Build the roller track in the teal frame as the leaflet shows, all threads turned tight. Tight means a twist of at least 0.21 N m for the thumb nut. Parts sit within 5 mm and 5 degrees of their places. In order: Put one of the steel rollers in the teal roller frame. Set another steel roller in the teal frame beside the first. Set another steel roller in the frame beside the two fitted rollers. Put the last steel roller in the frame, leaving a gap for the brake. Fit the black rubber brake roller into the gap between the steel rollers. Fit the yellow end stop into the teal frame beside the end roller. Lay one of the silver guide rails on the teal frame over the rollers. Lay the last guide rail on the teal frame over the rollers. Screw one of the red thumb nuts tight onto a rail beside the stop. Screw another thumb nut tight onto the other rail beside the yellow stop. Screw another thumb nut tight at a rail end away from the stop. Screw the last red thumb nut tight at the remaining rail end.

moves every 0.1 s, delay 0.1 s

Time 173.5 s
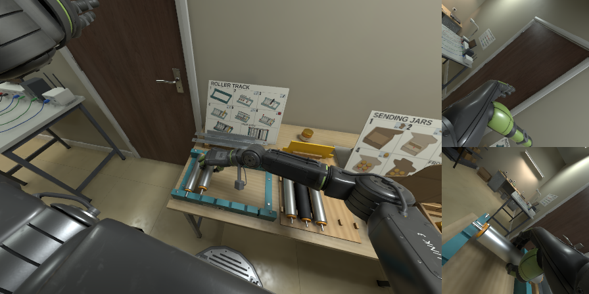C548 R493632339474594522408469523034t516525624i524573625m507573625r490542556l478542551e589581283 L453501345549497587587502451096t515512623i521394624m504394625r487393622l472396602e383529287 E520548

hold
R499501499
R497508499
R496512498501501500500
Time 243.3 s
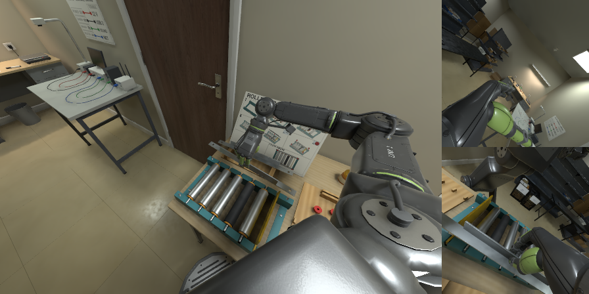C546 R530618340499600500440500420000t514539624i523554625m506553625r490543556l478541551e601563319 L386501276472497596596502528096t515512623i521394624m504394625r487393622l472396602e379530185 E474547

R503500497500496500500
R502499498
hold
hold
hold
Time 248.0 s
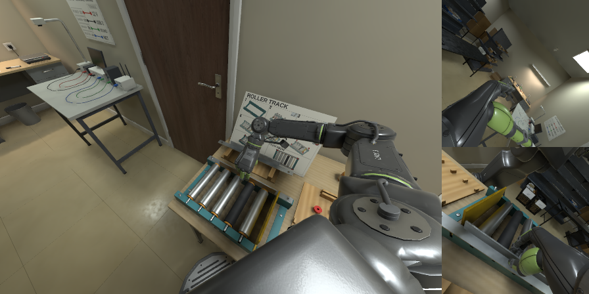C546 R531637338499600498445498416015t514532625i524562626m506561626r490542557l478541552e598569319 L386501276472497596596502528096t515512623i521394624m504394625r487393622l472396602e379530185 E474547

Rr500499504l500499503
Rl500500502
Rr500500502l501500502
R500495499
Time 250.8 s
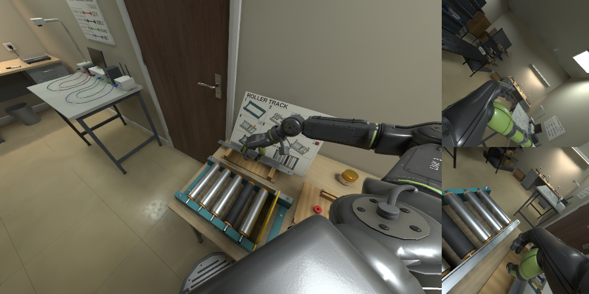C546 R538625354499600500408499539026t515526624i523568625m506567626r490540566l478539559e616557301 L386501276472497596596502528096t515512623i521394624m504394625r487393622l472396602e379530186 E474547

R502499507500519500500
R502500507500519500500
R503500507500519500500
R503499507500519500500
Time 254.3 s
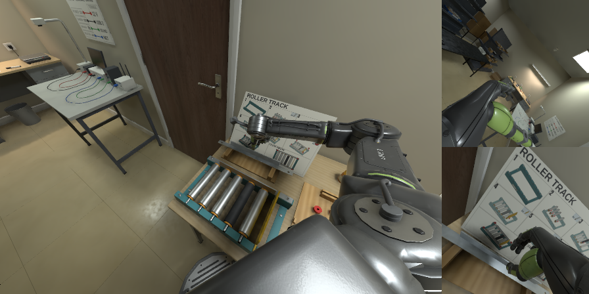C546 R546632376500600500556500583026t514526624i523568625m506567626r490540566l478539559e599569319 L386501276472497596596502528096t515512623i521394624m504394625r487393622l472396602e379530186 E474547

R500522499
R500518499
R500514499
R500507499
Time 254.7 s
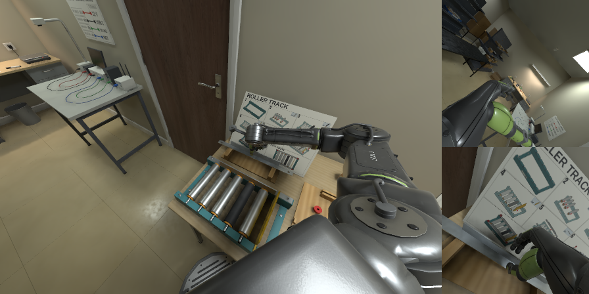C546 R546640376500600500556500583026t514526624i523568625m506567626r490540566l478539559e597572319 L386501276472497596596502528096t515512623i521394624m504394625r487393622l472396602e379530185 E474547

hold
hold
R500499499t501506500i500495500m500494500
R500500499
Rt500505500i500495500m500494500
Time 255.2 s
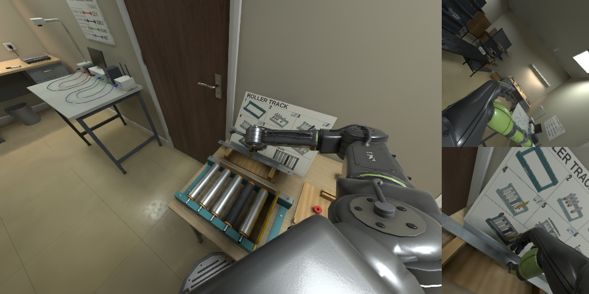C546 R546641376500600500556500583018t515530625i523564625m506563626r490540566l478539559e597572320 L386501276472497596596502528096t515512623i521394624m504394625r487393622l472396602e379530185 E474547

Rt500505500i500495500m500494500
Rt500504500i500495500m500494500
Rt500505500i500495500m500494500
Rt500505500i500495500m500494500
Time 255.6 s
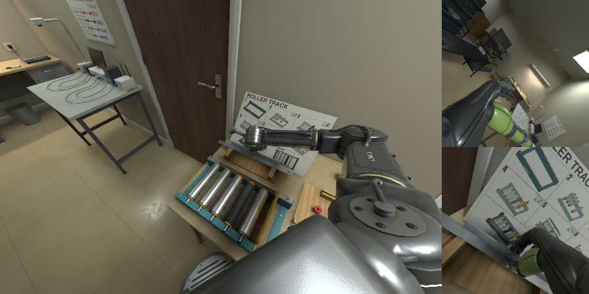C546 R546641376500600500556500583007t515535625i523558625m506556626r490540566l478539559e597572320 L386501276472497596596502528096t515512623i521394624m504394625r487393622l472396602e379530185 E474547

Rt500505500i500495500m500494499
Rt500505500i500495500m500498499
Rt500502499i500498500m500498499
Rt500508497i499498499m500495498r500500499l501500499
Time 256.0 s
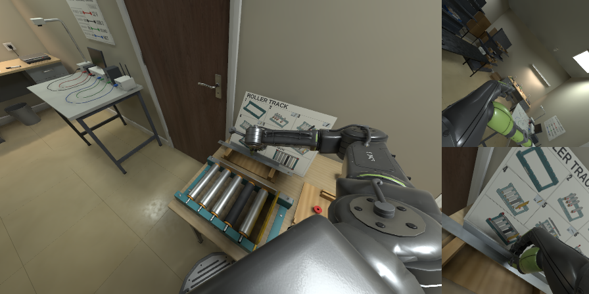C546 R546641376500600500556500583001t515538625i524554626m506554626r490540566l478539559e597572320 L386501276472497596596502528096t515512623i521394624m504394625r487393622l472396602e379530186 E474547

Rt501513495i499495497m499492496r500500497l501500497
Rt501516494i499494497m499492496
Rt501515495m499492496r500500497
Rr500500497l501501497
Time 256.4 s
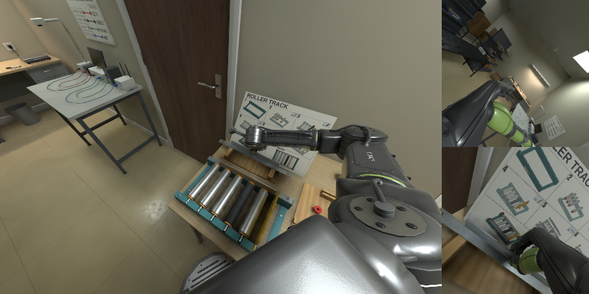C546 R546641376500600500556500583000t515539624i524554625m506553626r490540563l479539557e597572319 L386501276472497596596502528096t515512623i521394624m504394625r487393622l472396602e379530185 E474547

hold
R500498499r500500497
R500493499m499492496r500500497l500500498
R500486499
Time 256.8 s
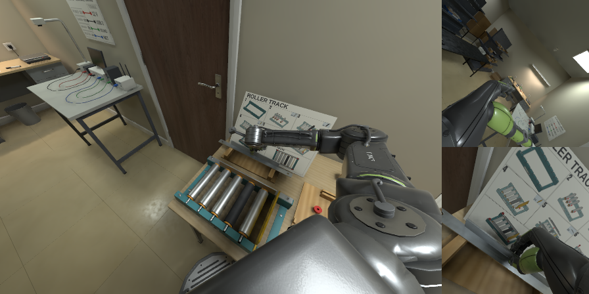C546 R546640375500600500556500583000t515539624i524554625m506553626r491540560l479540554e597572319 L386501276472497596596502528096t515512623i521394624m504394625r487393622l472396602e379530185 E474547

R499477498500499500500i498494498r500501497l500500498e503489501
R495470496500497500500
R486465492500493500500
R478464487500489500500i499493497r499501499l500501499
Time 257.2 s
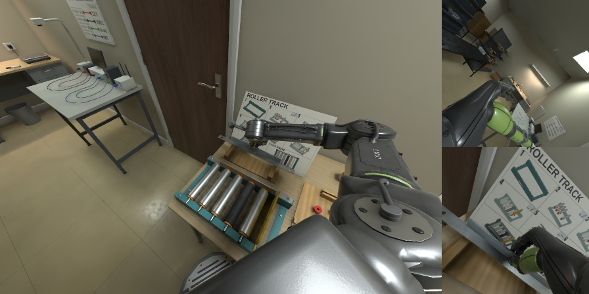C546 R543629374500600500551500586000t515539624i523554625m506553626r491541557l479540552e598568320 L386501276472497596596502528096t515512623i521394624m504394625r487393622l472396602e379530185 E474547

R475466485500488499500
R477469486500489499500
R481475489500491500500r500501499l500501500
R486481491500492500500
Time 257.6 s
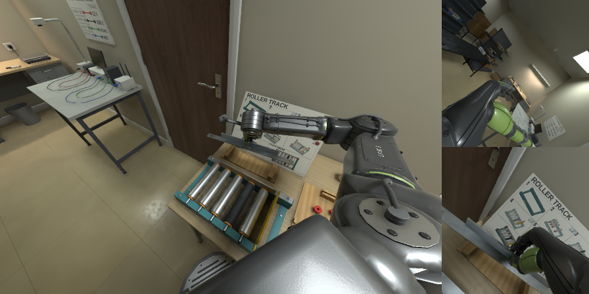C546 R533616369501600500537499593000t515539624i524554625m506553626r490542556l479541551e597565322 L386501276472497596596502528096t515512623i521394624m504394625r487393622l472396602e379529185 E474547

R492488495
hold
hold
hold
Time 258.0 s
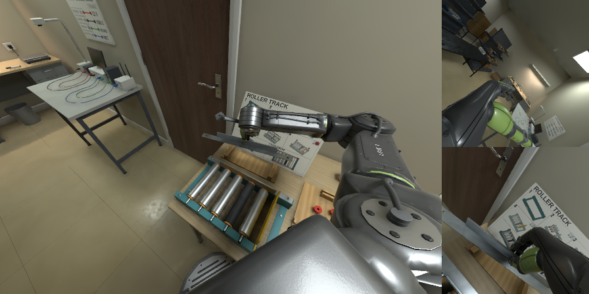C546 R531613368501600501533499594000t515539624i524554625m506553626r490542556l478541551e596564322 L386501276472497596596502528096t515512623i521394624m504394625r487393622l472396602e379529185 E474547

hold
hold
B499505496
B496513489
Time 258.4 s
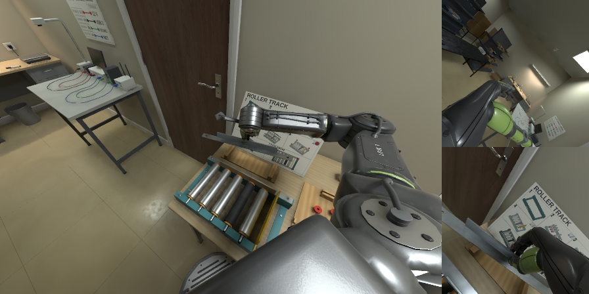C546 R531613367501600500533499594000t515539624i524554625m506553626r490542556l478541551e595564322 L386501276472497596596502528096t515512623i521394624m504394625r487393622l472396602e378530185 E474547

B494523480
B492532472
B490540465
B488547459
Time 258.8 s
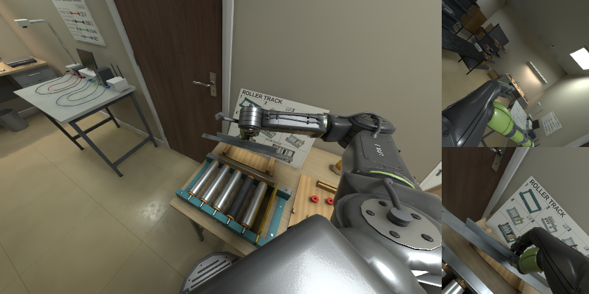C546 R530613367501600500533499594000t515539624i524554625m506553626r490542556l478541551e595564322 L386501276472497596596502528096t515512623i521394624m504394625r487393622l472396602e378531184 E474547

B487553454
B486558450
R500499499 B485561448
B485562446
